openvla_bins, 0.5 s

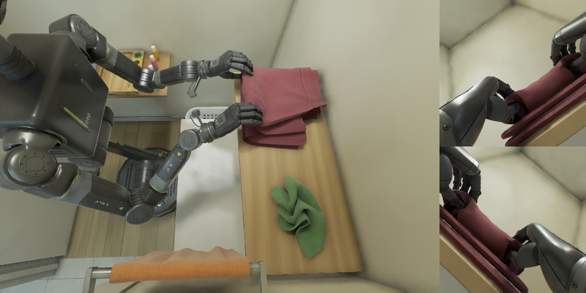R 116 -99 656, 94 -2 33, 26 -58 -77, 3, tips 19 45 121, 21 64 126, 4 62 126, -12 57 122, -27 58 109. L 99 -253 718, 95 23 21, -27 26 93, 4, tips 19 -43 122, 23 -62 126, 4 -61 125, -13 -56 122, -27 -57 109. Base. Camera 987, 3 -39 -92

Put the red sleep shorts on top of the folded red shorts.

126 128 129 128 128 128 0 127 120 131 128 133 130 128 132 129 127 132 128 128 131 128 126 128 129 128 128 128 0 127 136 131 128 122 130 128 124 129 128 124 128 128 124 128 128 128 128
